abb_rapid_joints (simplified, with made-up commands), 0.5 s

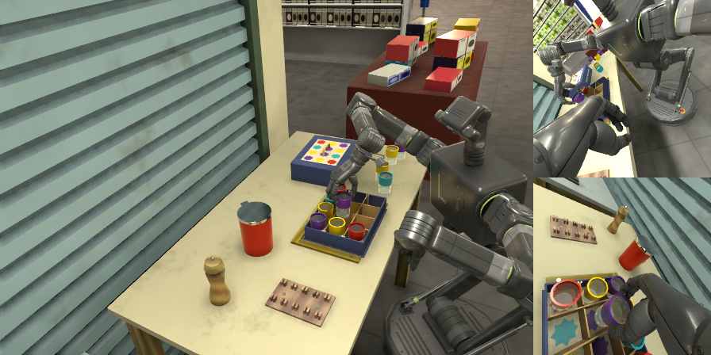R joints 133 40 -99 121 83 -79 77, 453 -102 150, 0 0 -100, 100 9 0, 50, tips 15 13 124, 24 77 126, 6 77 125, -11 42 56, -22 42 51. L joints 119 62 -83 89 139 -108 -74, 402 297 191, 0 0 -100, 47 88 0, 10, tips 14 -35 124, 24 -59 125, 6 -59 125, -10 -40 66, -22 -39 60. Torso joints 194. Base. Camera 869 1008 970, -11 -85 -52, -98 18 -8
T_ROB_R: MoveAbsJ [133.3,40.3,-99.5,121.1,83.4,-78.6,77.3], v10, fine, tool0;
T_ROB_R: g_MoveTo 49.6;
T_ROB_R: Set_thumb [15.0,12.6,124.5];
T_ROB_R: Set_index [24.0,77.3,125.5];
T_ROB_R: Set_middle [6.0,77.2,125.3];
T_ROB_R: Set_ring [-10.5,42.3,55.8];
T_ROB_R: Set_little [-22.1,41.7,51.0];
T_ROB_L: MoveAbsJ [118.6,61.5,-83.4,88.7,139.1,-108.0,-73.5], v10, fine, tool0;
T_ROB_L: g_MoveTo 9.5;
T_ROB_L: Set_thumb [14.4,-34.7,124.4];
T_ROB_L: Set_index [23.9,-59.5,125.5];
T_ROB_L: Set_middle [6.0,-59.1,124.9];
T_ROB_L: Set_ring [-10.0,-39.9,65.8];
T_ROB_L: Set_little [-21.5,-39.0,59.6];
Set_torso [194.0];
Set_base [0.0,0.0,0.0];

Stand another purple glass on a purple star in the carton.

T_ROB_R: MoveAbsJ [132.1,40.4,-101.1,123.0,81.0,-77.1,79.1], v40, fine, tool0;
T_ROB_R: g_MoveTo 35.1;
T_ROB_R: Set_thumb [15.9,25.8,123.3];
T_ROB_R: Set_index [23.2,71.2,124.8];
T_ROB_R: Set_middle [5.9,71.2,124.3];
T_ROB_R: Set_ring [-10.7,42.6,55.5];
T_ROB_R: Set_little [-21.4,40.8,51.5];
T_ROB_L: MoveAbsJ [118.7,61.5,-83.4,88.6,139.2,-108.0,-73.5], v10, fine, tool0;
T_ROB_L: g_MoveTo 9.8;
T_ROB_L: Set_thumb [14.5,-34.5,124.4];
T_ROB_L: Set_index [23.9,-59.6,125.4];
T_ROB_L: Set_ring [-10.0,-39.9,65.9];
T_ROB_L: Set_little [-21.4,-39.0,59.6];
Set_base [0.2,0.1,0.0];
